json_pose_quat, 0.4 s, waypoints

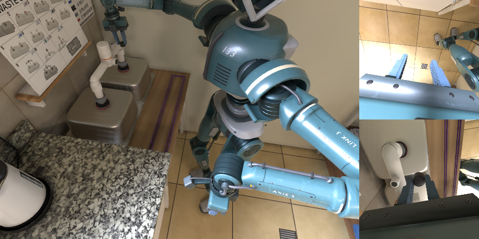R 429 -497 363, -12 1 -99, -93 36 11, 27. L 246 376 300, 0 -1 -100, -52 -85 0, 53. Base. Camera 416 544 927, -19 -62 -77, -96 27 2
{"right": {"position": [0.429, -0.497, 0.363], "rotation": [0.047, 0.566, -0.822, -0.035], "gripper": 0.027}, "left": {"position": [0.246, 0.376, 0.300], "rotation": [0.003, 0.963, -0.270, 0.001], "gripper": 0.053}, "base": [0.000, 0.000, 0.000]}

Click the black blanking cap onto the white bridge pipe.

{"right": {"position": [0.463, -0.524, 0.382], "rotation": [-0.001, 0.564, -0.826, -0.003], "gripper": 0.014}}
